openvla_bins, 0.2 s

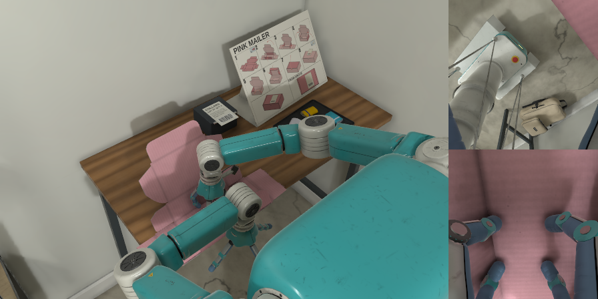R -38 172 1294, 0 72 69, -12 69 -71, 62, tips 0 -38 123, 38 0 123, 0 38 123, -38 0 123. L 47 277 1167, 1 72 69, -64 -53 56, 126, tips 0 105 99, 104 0 100, 0 -104 100, -104 0 100. Base. Camera 1841, -1 -72 -70

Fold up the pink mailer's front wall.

128 128 128 128 128 128 134 128 128 128 128 128 128 128 128 128 128 128 128 124 128 133 128 128 128 255 128 128 128 128 128 128 128 128 128 128 128 128 128 128 128
